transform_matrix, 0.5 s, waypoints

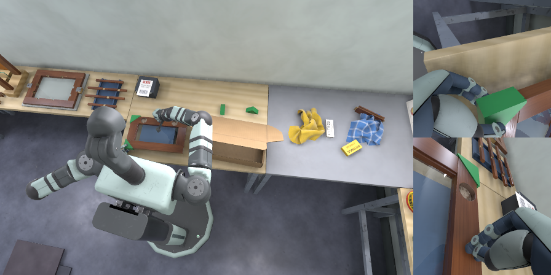R 465 168 69, 1 3 -100, 44 90 3, 0, tips 12 41 102, 19 36 103, 3 37 103, -9 36 47. L 265 298 48, 81 -59 -1, 0 -2 100, 26, tips 13 -17 104, 19 -56 105, 6 -56 104, -9 -36 47. Base. Camera -86 -335 1397, 36 14 -92, 28 -96 -4
right matrix: -0.900 0.435 0.008 0.465 0.435 0.900 0.026 0.168 0.005 0.027 -1.000 0.069; gripper: 0.000; thumb: 0.012 0.041 0.102; index: 0.019 0.036 0.103; middle: 0.003 0.037 0.103; ring: -0.009 0.036 0.047
left matrix: 0.593 0.001 0.805 0.265 0.805 -0.021 -0.593 0.298 0.016 1.000 -0.014 0.048; gripper: 0.026; thumb: 0.013 -0.017 0.104; index: 0.019 -0.056 0.105; middle: 0.006 -0.056 0.104; ring: -0.009 -0.036 0.047
base: 0.000 0.000 0.000

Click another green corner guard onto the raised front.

right matrix: -0.897 0.442 -0.003 0.463 0.442 0.897 0.006 0.163 0.005 0.004 -1.000 0.074; thumb: 0.015 0.055 0.095; index: 0.017 0.032 0.101; middle: 0.004 0.032 0.100
left matrix: 0.594 0.000 0.804 0.242 0.804 -0.020 -0.594 0.317 0.016 1.000 -0.012 0.051; gripper: 0.046; thumb: 0.013 -0.011 0.104; index: 0.019 -0.069 0.105; middle: 0.005 -0.069 0.105; ring: -0.008 -0.034 0.053
